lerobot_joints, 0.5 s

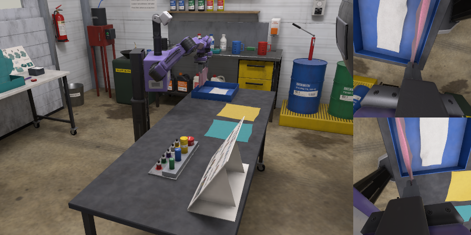R joints 133 7 72 97 -20 -92 31, 379 67 217, 0 0 -100, 96 -27 0, 3. L joints 107 65 94 115 -27 -132 -5, 432 260 217, 0 0 -100, -96 26 0, 3. Torso joints 674. Base. Camera 331 -2223 817, -6 91 -40, 100 6 -2
{"right_j1.pos": 133.3, "right_j2.pos": 6.6, "right_j3.pos": 72.1, "right_j4.pos": 96.7, "right_j5.pos": -20.3, "right_j6.pos": -91.9, "right_j7.pos": 30.7, "right_grip.pos": 3, "left_j1.pos": 107.0, "left_j2.pos": 65.1, "left_j3.pos": 94.0, "left_j4.pos": 115.0, "left_j5.pos": -26.7, "left_j6.pos": -131.6, "left_j7.pos": -5.1, "left_grip.pos": 3, "t1.pos": 673.8, "forward.pos": 0.0, "left.pos": 0.0, "turn_left.pos": 0.0}

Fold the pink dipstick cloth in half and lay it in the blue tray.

{"right_j1.pos": 131.2, "right_j2.pos": 1.7, "right_j3.pos": 70.8, "right_j4.pos": 97.4, "right_j5.pos": -23.1, "right_j6.pos": -84.7, "right_j7.pos": 34.3, "right_grip.pos": 6, "left_j1.pos": 99.6, "left_j2.pos": 69.9, "left_j3.pos": 96.1, "left_j4.pos": 118.0, "left_j5.pos": -32.2, "left_j6.pos": -129.6, "left_j7.pos": -12.5, "left_grip.pos": 6, "t1.pos": 674.0, "forward.pos": 0.0, "left.pos": 0.0, "turn_left.pos": 0.0}
